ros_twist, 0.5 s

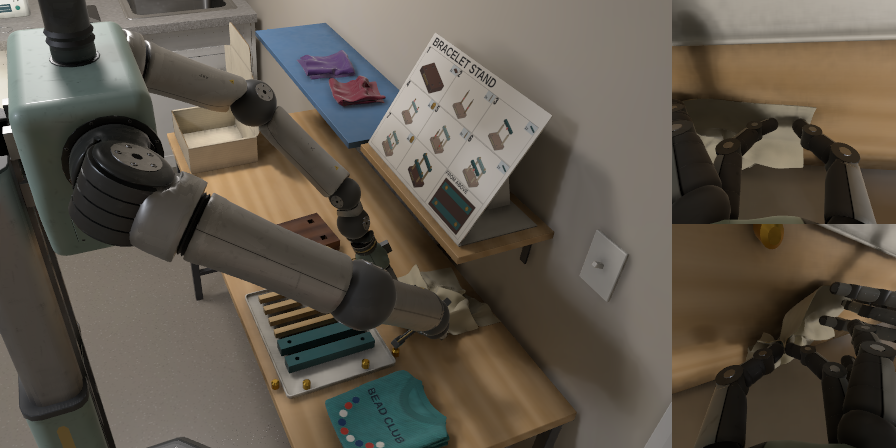R 675 -116 69, 41 53 -74, -36 84 40, 0, tips 0 -9 144, 23 77 145, 0 8 145, -23 77 145. L 661 70 21, 40 -8 -91, 12 99 -3, 16, tips 0 19 146, 23 -103 129, 0 -15 147, -23 -102 130. Base. Camera 58 -930 1113, 33 72 -61, 92 -39 3

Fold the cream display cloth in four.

right_twist: {linear: {x: 0.000, y: 0.007, z: -0.002}, angular: {x: 0.06, y: 0.01, z: 0.00}}
right_gripper: {position: 0.000}
right_thumb: {thumb_x: 0.000, thumb_y: 0.000, thumb_z: 0.000}
right_index: {index_x: 0.000, index_y: 0.000, index_z: 0.000}
right_middle: {middle_x: 0.000, middle_y: 0.000, middle_z: 0.000}
right_ring: {ring_x: 0.000, ring_y: 0.000, ring_z: 0.000}
left_twist: {linear: {x: -0.002, y: 0.002, z: 0.007}, angular: {x: 0.00, y: 0.00, z: 0.00}}
left_gripper: {position: 0.016}
left_thumb: {thumb_x: 0.000, thumb_y: -0.002, thumb_z: -0.002}
left_index: {index_x: 0.000, index_y: 0.000, index_z: 0.000}
left_middle: {middle_x: 0.000, middle_y: -0.003, middle_z: -0.001}
left_ring: {ring_x: 0.000, ring_y: 0.000, ring_z: 0.000}
cmd_vel: {linear: {x: 0.000, y: 0.000}, angular: {z: 0.000}}
